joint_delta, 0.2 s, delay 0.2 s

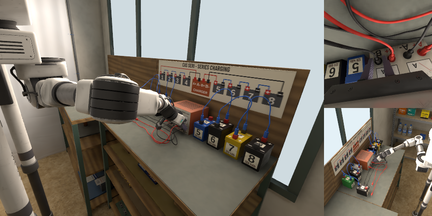R joints 78 98 -106 121 47 -44 -116, 781 -137 48, 70 2 -71, -2 100 0, 25. Torso joints 658. Base. Camera 236 -636 410, 59 74 -33, 79 -61 4

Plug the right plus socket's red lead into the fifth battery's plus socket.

R506505503508502498502497 B500500500
